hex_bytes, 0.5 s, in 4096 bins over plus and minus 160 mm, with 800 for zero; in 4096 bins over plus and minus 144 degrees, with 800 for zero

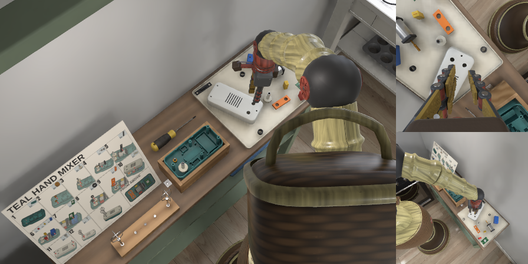R 187 1279 718, -1 100 0, 0 0 -100, 25. Base. Camera 1439, -1 91 41, 100 1 0

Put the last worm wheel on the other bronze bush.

AB155CA747FF800808D03800800800
